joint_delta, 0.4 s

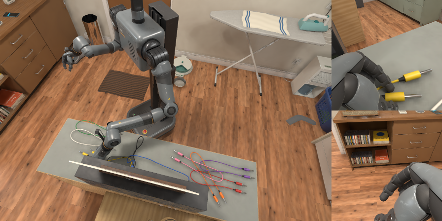R joints -6 21 -19 135 -14 -96 104, 484 -254 169, 46 30 -83, 32 -93 -16, 11, tips 17 27 124, 25 65 125, 6 44 75, -13 40 67. L joints -1 37 -11 99 28 -51 61, 576 340 15, 18 -46 -87, -83 -54 12, 6, tips 17 -30 124, 25 -62 125, 6 -44 75, -13 -40 67. Torso joints 713. Base. Camera 456 823 1076, -32 -41 -85, -83 56 5

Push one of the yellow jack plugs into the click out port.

R501500500499500500500499t500500500i500500500m500500499r500500500 L502497497492498505498501t500500500i500500500m500500500r500500500 B500500500
